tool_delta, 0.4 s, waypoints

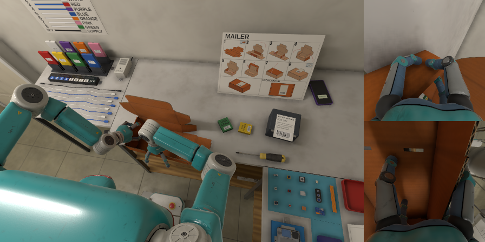R -211 875 313, -3 100 -7, -86 -6 -51, 126, tips 0 -71 124, 72 0 123, 0 73 123, -69 0 125. L -338 849 440, 30 68 67, -60 -41 69, 33, tips 0 12 119, 16 0 121, 0 -35 122, -24 0 120. Base. Camera 1653, -11 87 48, 99 13 0

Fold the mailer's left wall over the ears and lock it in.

R504499519494506500491t500507503i499500501m500500501r495500499 L500499502500500500485t500488492i473500481m500529489r519500491 B500500500
